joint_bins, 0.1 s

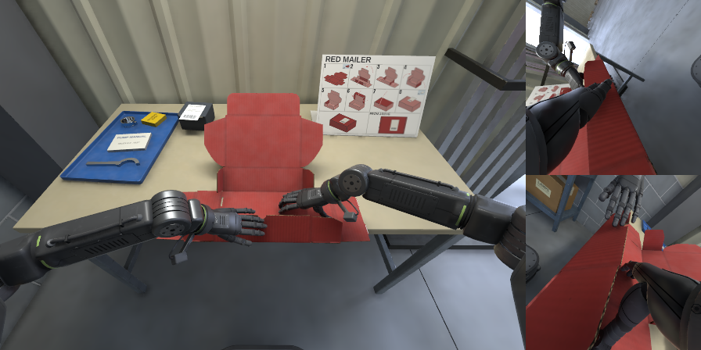R joints 65 49 -88 98 95 -44 -42, 481 -122 778, 3 1 -100, 18 98 1, 81, tips 14 -31 89, 18 110 90, -1 111 90, -11 111 88, -26 105 70. L joints 48 53 -72 127 55 -52 -18, 404 85 815, 30 5 -95, -10 99 2, 25, tips 47 -87 62, 23 -120 81, 3 -129 85, -11 -122 81, -34 -102 72. Torso joints 666. Base. Head 0 47. Camera 130 1 1337, 68 0 -73, 0 -100 0

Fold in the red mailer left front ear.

128 128 128 128 128 128 128 255 128 128 128 128 128 128 128 128 128 128 128 128 128 128 128 126 125 128 125 126 124 137 80 128 128 128 128 128 128 128 128 128 129 128 128 129 128 129 128 128 128 128 128 128
